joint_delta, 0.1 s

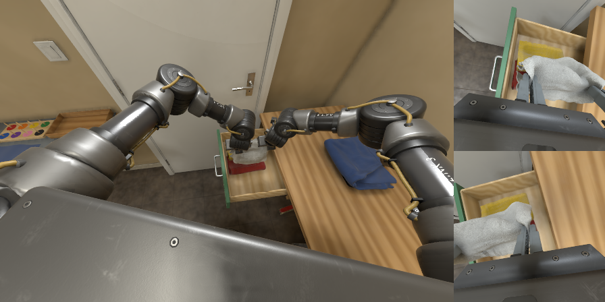R joints 84 10 -119 83 -47 -30 142, 626 -86 900, 49 5 -87, 28 -95 10, 5. L joints 85 -1 -122 86 -64 -32 18, 574 61 900, 48 10 -87, 31 -95 6, 5. Torso joints 848. Base. Head 12 56. Camera 120 15 1531, 55 12 -83, 21 -98 0

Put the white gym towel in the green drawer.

R465504479489583434460495 L468483468471518435503495 B500500500 E500499
